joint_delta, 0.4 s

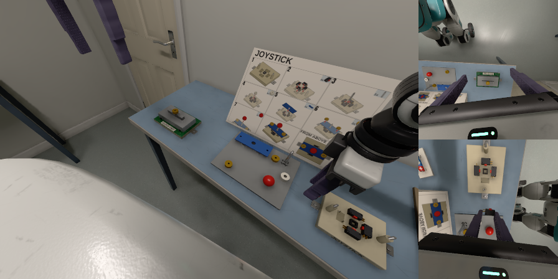R joints 95 39 -87 115 96 -93 3, 392 -133 89, 0 1 -100, -96 29 0, 34. L joints 2 135 13 92 136 -99 11, 355 415 329, 0 0 -100, 0 100 0, 128. Torso joints 327. Base. Camera 140 35 443, 59 30 -75, 45 -89 0

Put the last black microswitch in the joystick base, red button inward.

R483652501535482494330486 L500501500499500499499500
